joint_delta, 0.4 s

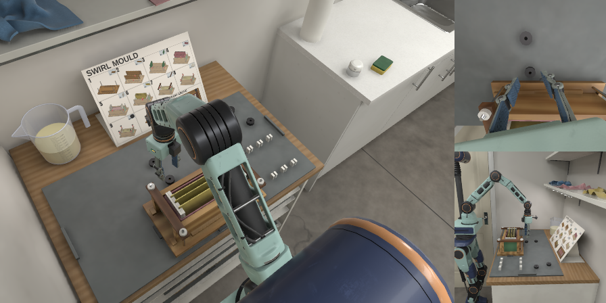R joints -2 39 -8 96 8 45 -25, 550 -34 95, -1 0 -100, 27 -96 -1, 56. Torso joints 447. Base. Camera -1 222 1052, 42 -39 -82, -60 -80 8

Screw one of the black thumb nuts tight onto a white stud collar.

R503528506508505458497500 B500500500
